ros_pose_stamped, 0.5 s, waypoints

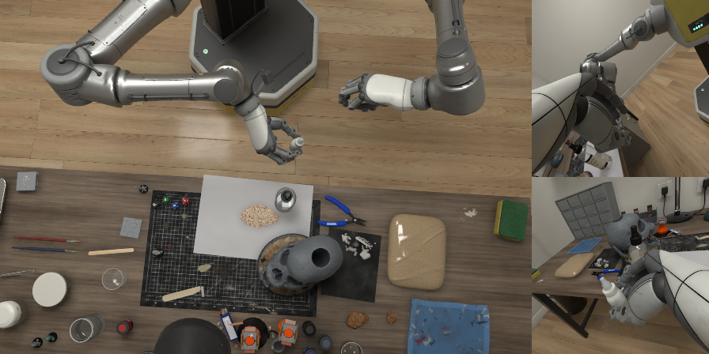R 547 -323 102, 55 53 -65, 69 -73 0, 21, tips 15 31 134, 26 68 135, 6 69 135, -11 47 60. L 582 -174 203, -19 -26 -95, 80 52 -31, 29, tips 15 -28 134, 25 -74 135, 7 -73 135, -11 -43 71. Camera 703 -558 1111, -14 12 -98, 66 75 0
right_pose: {position: {x: 0.5468, y: -0.3227, z: 0.1023}, orientation: {x: -0.843, y: -0.336, z: -0.389, w: 0.158}}
right_gripper: {position: 0.0214}
right_thumb: {thumb_x: 0.0153, thumb_y: 0.0310, thumb_z: 0.1341}
right_index: {index_x: 0.0257, index_y: 0.0682, index_z: 0.1355}
right_middle: {middle_x: 0.0065, middle_y: 0.0691, middle_z: 0.1351}
right_ring: {ring_x: -0.0108, ring_y: 0.0469, ring_z: 0.0602}
left_pose: {position: {x: 0.5816, y: -0.1739, z: 0.2034}, orientation: {x: -0.463, y: -0.871, z: 0.163, w: 0.024}}
left_gripper: {position: 0.0295}
left_thumb: {thumb_x: 0.0149, thumb_y: -0.0278, thumb_z: 0.1337}
left_index: {index_x: 0.0255, index_y: -0.0735, index_z: 0.1353}
left_middle: {middle_x: 0.0067, middle_y: -0.0735, middle_z: 0.1350}
left_ring: {ring_x: -0.0107, ring_y: -0.0432, ring_z: 0.0714}

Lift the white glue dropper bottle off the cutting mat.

right_pose: {position: {x: 0.5659, y: -0.2194, z: 0.1123}, orientation: {x: -0.752, y: -0.518, z: -0.317, w: 0.256}}
right_gripper: {position: 0.0079}
right_thumb: {thumb_x: 0.0162, thumb_y: 0.0447, thumb_z: 0.1303}
right_index: {index_x: 0.0246, index_y: 0.0615, index_z: 0.1331}
right_middle: {middle_x: 0.0069, middle_y: 0.0631, middle_z: 0.1324}
right_ring: {ring_x: -0.0108, ring_y: 0.0462, ring_z: 0.0605}
left_pose: {position: {x: 0.5803, y: -0.1753, z: 0.1934}, orientation: {x: -0.463, y: -0.871, z: 0.161, w: 0.017}}
left_gripper: {position: 0.0296}
left_thumb: {thumb_x: 0.0150, thumb_y: -0.0274, thumb_z: 0.1337}
left_index: {index_x: 0.0255, index_y: -0.0734, index_z: 0.1352}
left_middle: {middle_x: 0.0064, middle_y: -0.0736, middle_z: 0.1353}
left_ring: {ring_x: -0.0109, ring_y: -0.0432, ring_z: 0.0713}
